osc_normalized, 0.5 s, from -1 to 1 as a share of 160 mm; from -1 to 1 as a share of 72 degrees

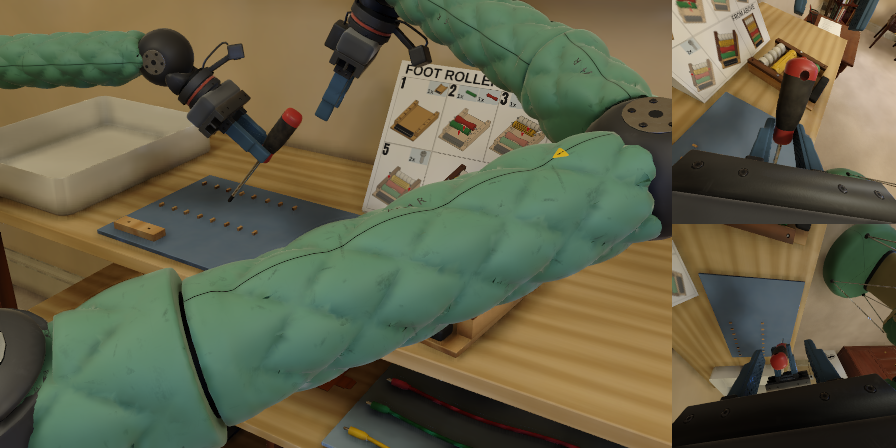R 743 -82 291, -15 42 -89, -94 -34 0, 56. L 725 31 203, 24 -72 -65, -95 -32 0, 27. Base. Camera -125 -674 611, 75 50 -44, 56 -83 0

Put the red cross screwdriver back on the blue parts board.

[-0.085, -0.582, -0.126, -0.247, -0.092, 0.003, -0.01, 0.048, 0.016, -0.109, 0.109, -0.003, -0.235, 1.00, 0.000, 0.000, 0.000]
